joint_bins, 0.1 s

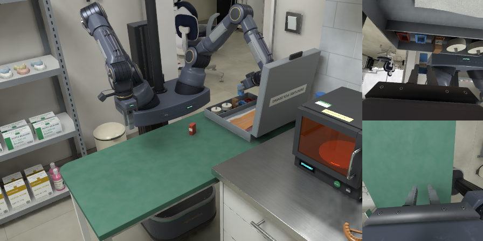R joints 19 9 3 108 -23 59 -95, 378 -354 160, 0 0 -100, -100 -1 0, 27. L joints 5 40 -10 94 -17 98 3, 312 295 115, -82 -3 -58, 3 -100 0, 19. Torso joints 533. Base. Camera 1493 -766 804, -76 44 -48, 53 84 -6

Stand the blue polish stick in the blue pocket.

128 128 128 128 128 128 128 63 130 129 127 128 127 126 127 0 128 128 128 128
